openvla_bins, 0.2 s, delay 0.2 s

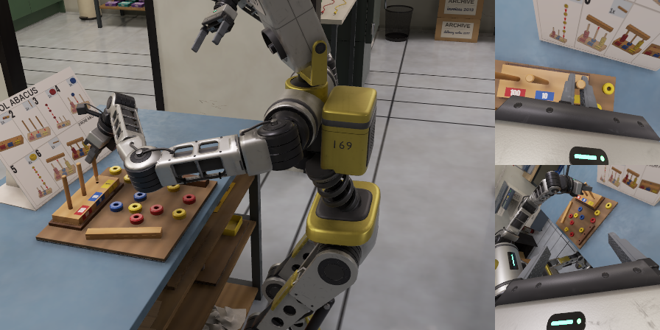R -125 -362 1765, -41 86 -32, -58 3 82, 110. L -434 -22 1646, -52 63 58, 36 -46 81, 11. Base. Camera 885, -3 -88 -48

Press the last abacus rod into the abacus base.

128 128 128 128 128 128 255 128 134 132 128 128 128 0 128 128 128
